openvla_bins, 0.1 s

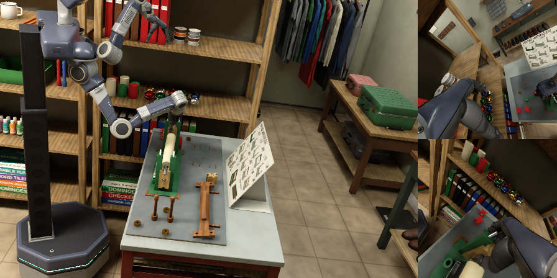R -198 -59 2111, -16 88 46, -10 -47 88, 39, tips 15 20 124, 21 73 125, 3 73 125, -12 73 122, -28 74 110. L -257 -495 2075, -14 88 46, -91 6 -41, 96, tips 15 12 123, 21 -106 124, 4 -106 125, -13 -107 122, -28 -104 102. Base. Camera 1114, 14 -88 -46

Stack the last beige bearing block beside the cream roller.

128 128 128 128 128 128 111 128 128 128 128 128 128 128 128 128 128 128 128 129 128 127 128 128 128 128 128 128 255 128 128 128 128 128 128 128 128 128 128 128 128 128 128 128 128 128 128
